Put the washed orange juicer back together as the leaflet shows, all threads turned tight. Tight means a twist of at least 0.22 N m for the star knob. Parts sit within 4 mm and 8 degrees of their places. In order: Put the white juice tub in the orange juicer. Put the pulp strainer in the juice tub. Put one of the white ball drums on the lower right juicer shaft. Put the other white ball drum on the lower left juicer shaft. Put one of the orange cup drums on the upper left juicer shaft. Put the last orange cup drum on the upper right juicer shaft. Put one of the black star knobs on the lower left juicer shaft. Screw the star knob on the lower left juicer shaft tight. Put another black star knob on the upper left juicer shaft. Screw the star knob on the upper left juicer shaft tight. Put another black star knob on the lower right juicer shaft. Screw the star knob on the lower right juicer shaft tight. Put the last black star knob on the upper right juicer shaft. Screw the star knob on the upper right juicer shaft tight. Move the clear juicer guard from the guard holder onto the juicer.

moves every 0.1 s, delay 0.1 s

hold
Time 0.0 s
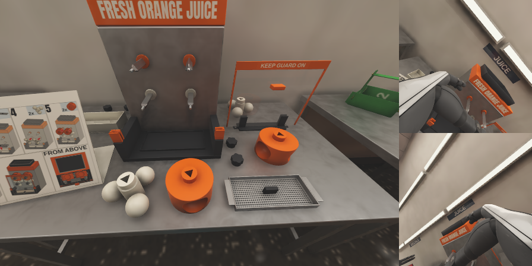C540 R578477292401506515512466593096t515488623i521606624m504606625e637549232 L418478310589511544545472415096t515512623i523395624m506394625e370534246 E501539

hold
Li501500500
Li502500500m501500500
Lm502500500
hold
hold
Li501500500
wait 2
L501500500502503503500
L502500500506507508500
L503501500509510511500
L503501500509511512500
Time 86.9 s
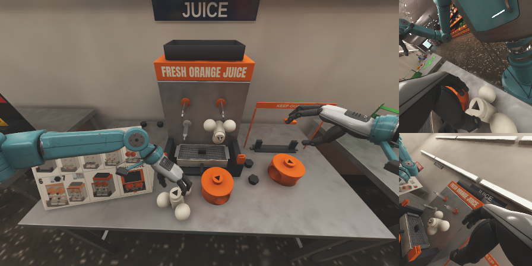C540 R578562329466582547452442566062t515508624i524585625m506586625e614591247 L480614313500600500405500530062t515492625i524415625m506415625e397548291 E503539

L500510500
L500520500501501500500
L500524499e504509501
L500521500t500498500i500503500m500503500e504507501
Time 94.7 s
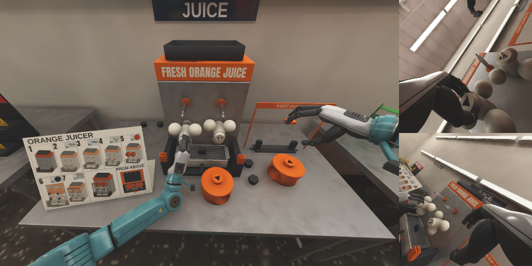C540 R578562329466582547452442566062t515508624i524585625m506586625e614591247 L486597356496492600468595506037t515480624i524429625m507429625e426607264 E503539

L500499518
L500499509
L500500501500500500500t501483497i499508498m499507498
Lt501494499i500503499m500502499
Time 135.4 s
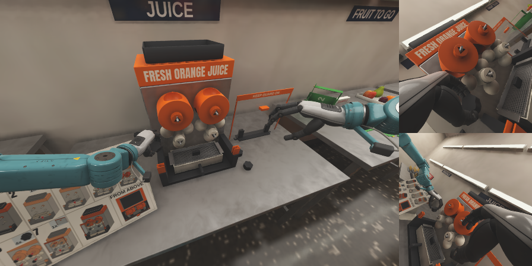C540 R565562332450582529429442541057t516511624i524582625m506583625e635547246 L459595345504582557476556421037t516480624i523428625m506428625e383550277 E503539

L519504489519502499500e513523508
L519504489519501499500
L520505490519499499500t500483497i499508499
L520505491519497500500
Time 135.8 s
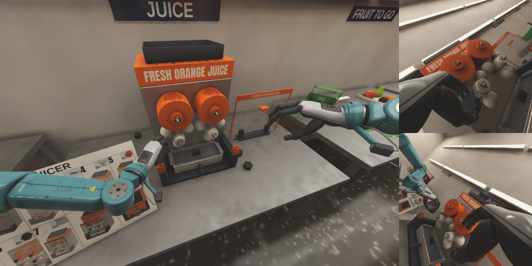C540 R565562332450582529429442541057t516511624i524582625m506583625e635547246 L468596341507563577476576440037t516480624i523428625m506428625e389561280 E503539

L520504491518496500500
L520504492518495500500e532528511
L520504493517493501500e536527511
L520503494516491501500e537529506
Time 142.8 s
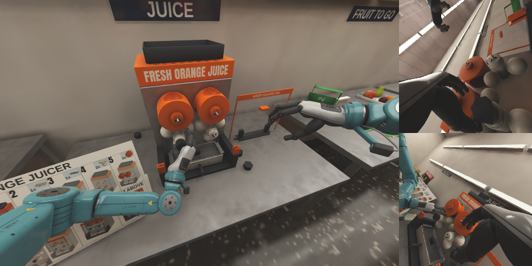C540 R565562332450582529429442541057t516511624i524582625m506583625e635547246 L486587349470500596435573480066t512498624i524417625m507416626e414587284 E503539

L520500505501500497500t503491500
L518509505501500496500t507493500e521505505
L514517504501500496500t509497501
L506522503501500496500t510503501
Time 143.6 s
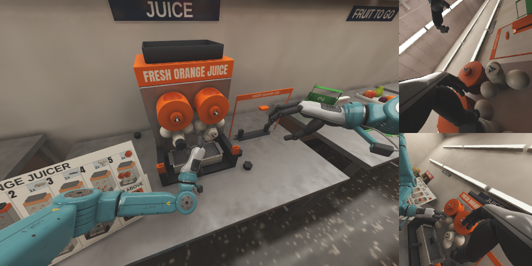C540 R565562332450582529429442541057t516511624i524582625m506583625e634547246 L494593351471500596444581483050t522482624i524417625m507416626e425591284 E503539

L477499494501500497500t494510500
L480490494502500497500t492505500
L486484495502500497500t491500500
L494481498501500497500t492497500e493492504
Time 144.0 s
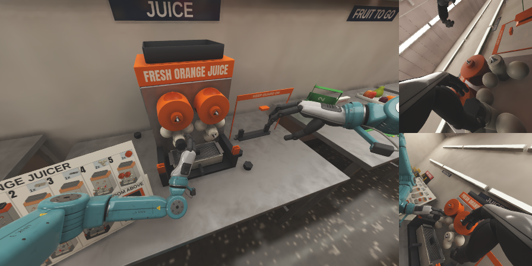C540 R565562332450582529429442541057t516511624i524582625m506583625e635547246 L485593349471500596448584484065t521497624i524417625m507416626e418591282 E503539

L502480501501500497500t494494500
L510483503501500496500t496492500
L515487504501500496500t499491500
L519495505501500497500t503491500
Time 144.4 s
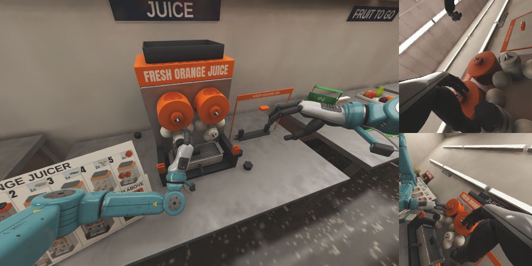C540 R565562332450582529429442541057t516511624i524582625m506583625e635547246 L485585349471500596452587486065t509497624i524417625m507416626e417589284 E503539

L520504506501500497500t507493500
L517514505501500496500t509496500
L511521504501500496500t510501501
L502524502500500496500t508506501
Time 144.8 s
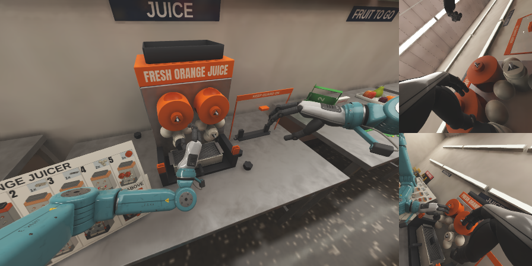C540 R565562332450582529429442541057t516511624i524582625m506583625e635547246 L492585351471499596456589487050t510481623i524417625m507416626e426591285 E503539

L493523500500500496500t505510501
L485519497501500497500t501511501
L480512495501500497500t497512501e487501495
L477504494501500497500t494509500e483498497
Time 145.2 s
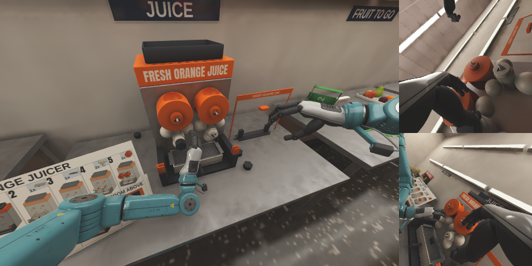C540 R565562332450582528429442541057t516511624i524582625m506583625e634547246 L491593350471500596462592489053t523485624i524417625m507416626e428594282 E503539

L477495494501499497500t492506500e481496497
L482487495501499497500t491501500
L490481496501500497500t492497500
L499479499502500496500t493493500
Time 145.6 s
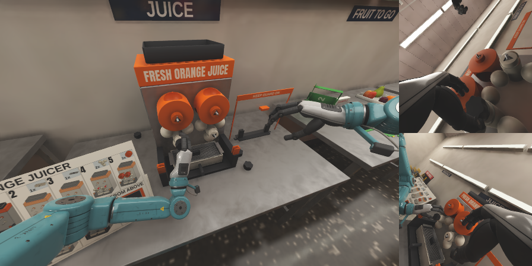C540 R565562332450582529429442541057t516511624i524582625m506583625e635547246 L483592348471500596466594489067t518499624i524417625m507416626e421593281 E503539

L506481502502500496500t497491500
L513486504501500497500t500491500
L518491505501500497500t504491500
L520500506501500496500t507493501
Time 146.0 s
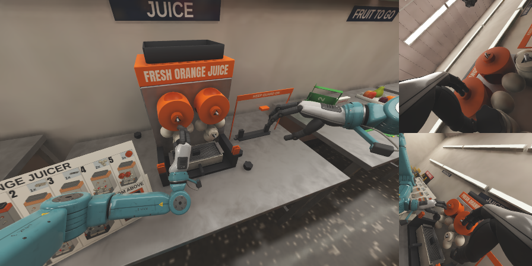C540 R565562332450582529429442541057t516511624i524582625m506583625e635547246 L484584349470500596471595491061t507493624i524417625m507416626e421592283 E503539

L519509506501501496500t510496501
L515518505501501496500t512501501
L507522504501500496500t510506501e516506498
L498524501500500496500t508511501e508505496
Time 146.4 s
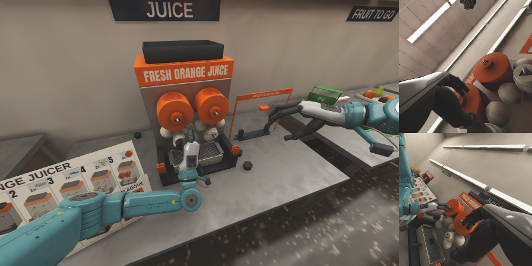C540 R565562332450582529429442541057t516511624i524582625m506583625e634547246 L491585350471499596476597494047t512479623i524417625m507416626e430594284 E503539

L489522498500500497500t503513501
L482516495501500497500t499512500
L480510495501500497500t495509500
L484512496500499498500t494510500
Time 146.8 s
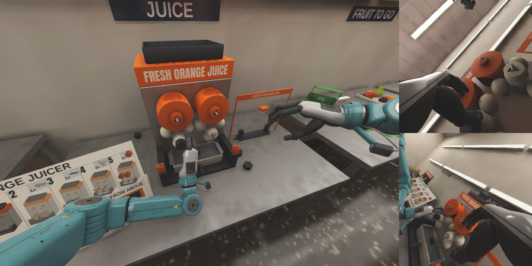C540 R565562332450582529429442541057t516511624i524582625m506583625e634547246 L489593350472500596482598495054t526486624i524417625m507416626e430596282 E503539

L489513498t488503500i500503500m500503500
L497509499t493499500i500509500m500509500
Li500512500m500512500
Lt498497500i500501500m500502499
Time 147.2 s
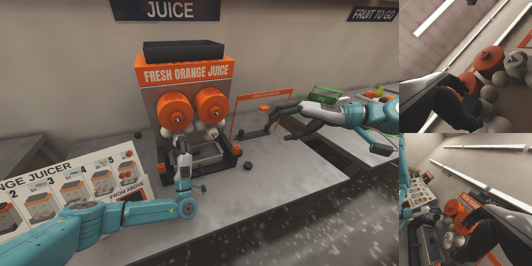C540 R565562332450582529429442541057t516511624i524582625m506583625e635547246 L484597349471500596484599495059t517494624i524420625m507420626e429597280 E503539

Lt500488500i500501500m500501499
Lt500497500i500502500m500503500
Lt500494500
Lt500493500i500505500
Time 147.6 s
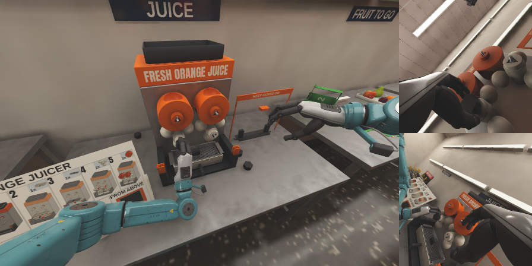C540 R565562332450582529429442541057t516511624i524582625m506583625e635547246 L484597348471500596484599495046t515486624i524425625m507425625e429597279 E503539

Lt500496500i500501500
Lt500488498i500505499m500505498
Lt501480496i499510498m499510497
Lt501475494i499512497m499512495
L500500500499500504500
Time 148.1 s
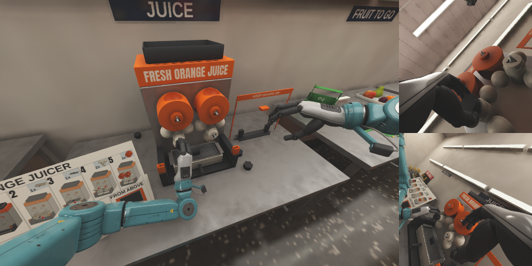C540 R565562332450582529429442541057t516511624i524582625m506583625e635547246 L484597349471500596484599495038t516482624i524429625m506429625e429597279 E503539

L500500500494500520500t501474494i498514497m500514496
L500500499488500538500t501475494m500514496e465482507
L500500499486500548500t499475494
L500500500485501550500e462472508
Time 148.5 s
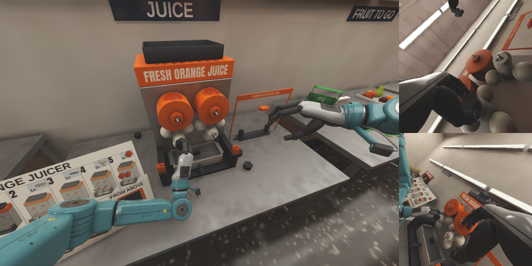C540 R565562332450582529429442541057t516511624i524582625m506583625e635547246 L484597349470501596457589486035t519481624i523430625m506431625e421594281 E503539

L500500500485501551500t493477494m500511496
L500501499486501548500t490479495i500513497m501510497e478470511
L501503499491501531500t490481495m501507497
L502505498t492483496i500511498m501504499
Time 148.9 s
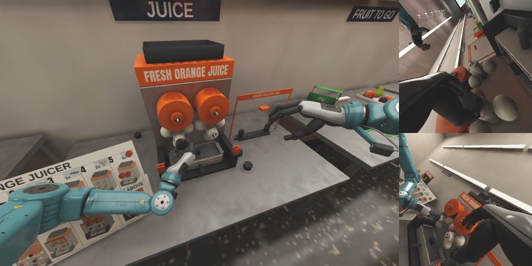C540 R565562332450582529429442541057t516511624i524582625m506583625e635547246 L484596349470499596411535473033t520480624i523429626m505435624e408581285 E503539

Lt494487497i499509498m501501500
Lt494489498i499508498m502500500
Lt495493499i500506499m501499500
Lt499498500i500502500m501500500
Lt501500500i501500500m500500499
Lt501501500i500499500m500499500
L502506499498500501500t501502500i500499500m500498500
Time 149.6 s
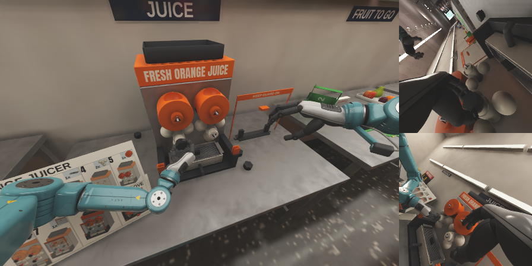C540 R565562332450582529429442541057t516511624i524582625m506583625e635547246 L484596349471499596407526472034t516480624i524427626m505435625e407579286 E503539

Lt501502500i500498500m500497500
Lt501505500i500494500m501492500
Lt500508500i500491499m501485500
Lt499507500i500494499m502485500
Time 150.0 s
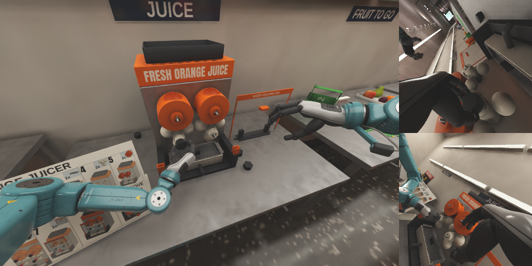C540 R565562332450582529429442541057t516511624i524582625m506583625e635547246 L484597349471500596407525472041t517483624i524424626m504430625e407579286 E503539

Lt498503500m502491500
L500499498t499499500m502499500
L504499487t499498500i500501500
L507499477499500500500
